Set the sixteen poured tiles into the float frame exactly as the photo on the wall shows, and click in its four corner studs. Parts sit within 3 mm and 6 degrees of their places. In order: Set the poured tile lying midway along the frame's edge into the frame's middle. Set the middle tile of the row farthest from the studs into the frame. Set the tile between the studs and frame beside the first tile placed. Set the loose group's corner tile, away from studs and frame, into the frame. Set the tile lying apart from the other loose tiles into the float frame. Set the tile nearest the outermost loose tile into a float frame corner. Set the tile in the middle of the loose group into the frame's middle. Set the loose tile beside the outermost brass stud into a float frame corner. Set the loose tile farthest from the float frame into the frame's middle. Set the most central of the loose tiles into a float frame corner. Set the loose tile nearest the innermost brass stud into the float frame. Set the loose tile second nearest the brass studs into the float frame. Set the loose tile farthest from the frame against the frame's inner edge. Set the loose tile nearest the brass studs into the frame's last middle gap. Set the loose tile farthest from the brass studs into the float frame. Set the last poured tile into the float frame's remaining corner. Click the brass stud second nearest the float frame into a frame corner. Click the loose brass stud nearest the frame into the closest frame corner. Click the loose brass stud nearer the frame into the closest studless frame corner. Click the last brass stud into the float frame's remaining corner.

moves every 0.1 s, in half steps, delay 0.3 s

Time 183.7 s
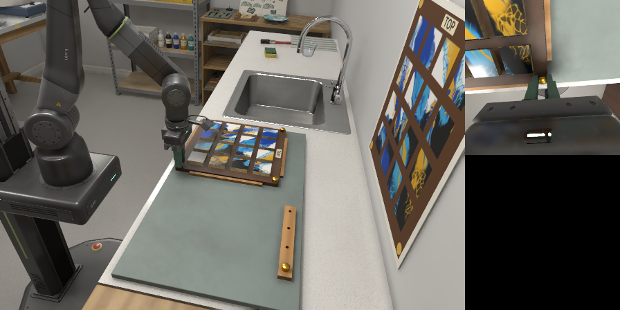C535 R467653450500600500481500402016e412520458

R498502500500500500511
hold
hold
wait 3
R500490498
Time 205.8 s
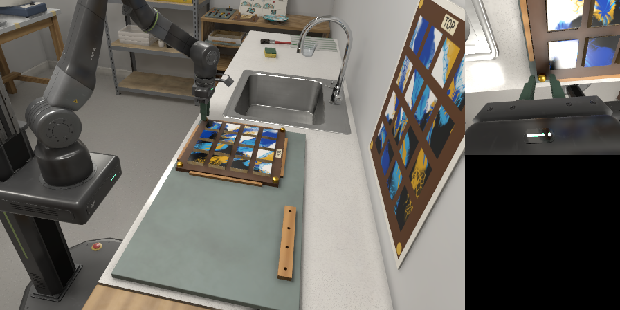C535 R481650520500600500480500402029e419529488

R523374428500500500540
R529416416500500500540
R531450412
R531478412
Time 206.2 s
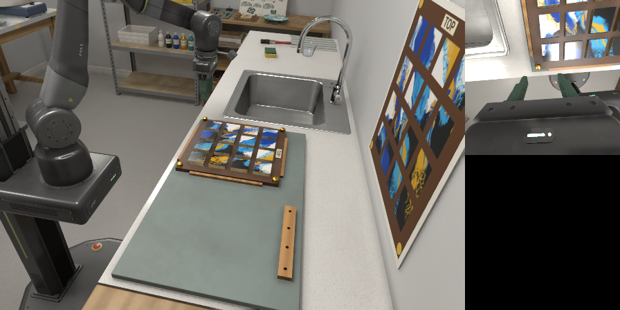C535 R483620512500600500480500402080e408521474

R529494414
R525500422
R523500434
R515498454
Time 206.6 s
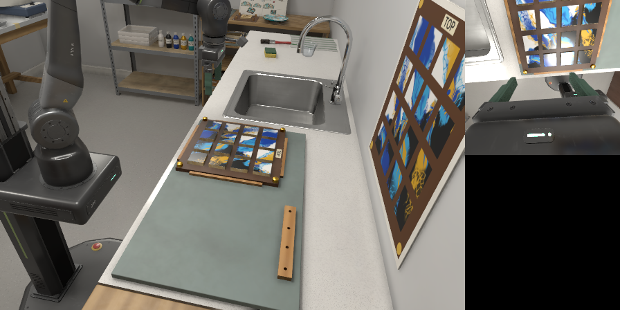C535 R491610491500600500481500402109e408519467

R508498472
R502498486
hold
R498500500
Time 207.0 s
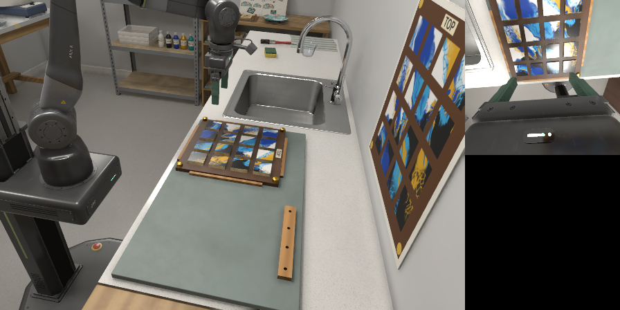C535 R495610481500600500481500402109e410520465

hold
hold
hold
hold
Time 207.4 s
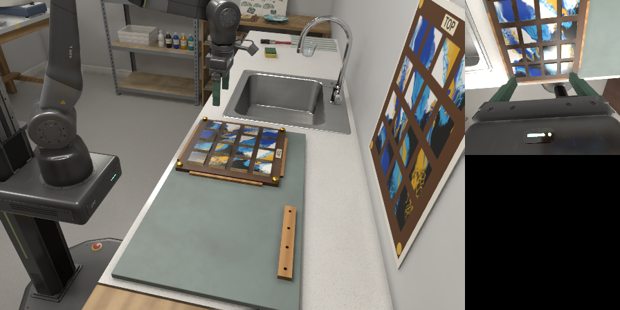C535 R495610480500600500481500402109e410520464

R496498500
hold
hold
hold
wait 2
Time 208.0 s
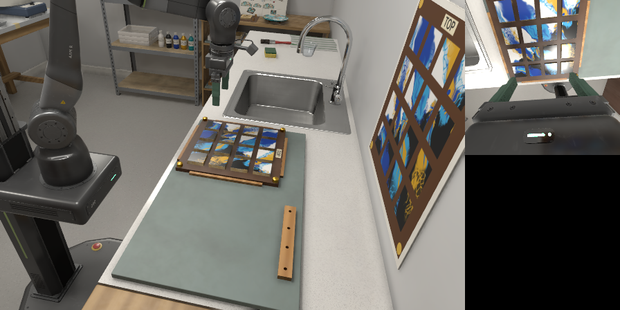C535 R495610480500600500481500402109e410520464

hold
hold
hold
hold
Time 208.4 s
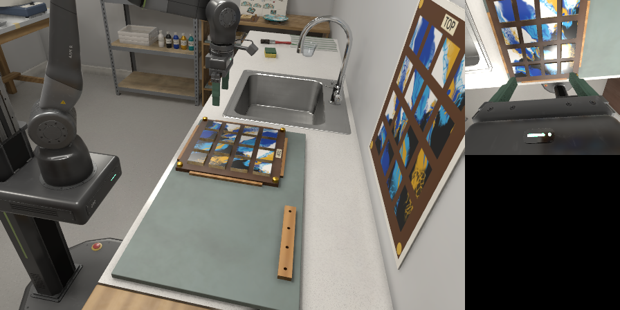C535 R495610480500600500481500402109e410520464

hold
hold
hold
hold
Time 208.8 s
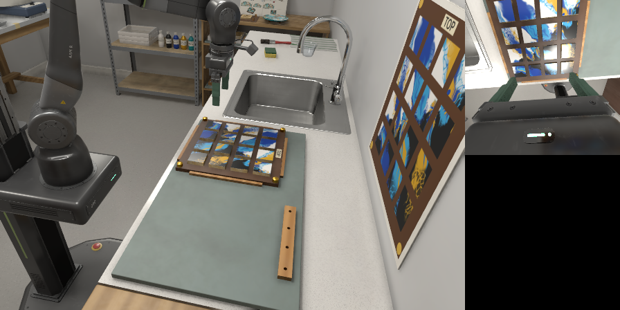C535 R495610480500600500481500402109e410520464

done
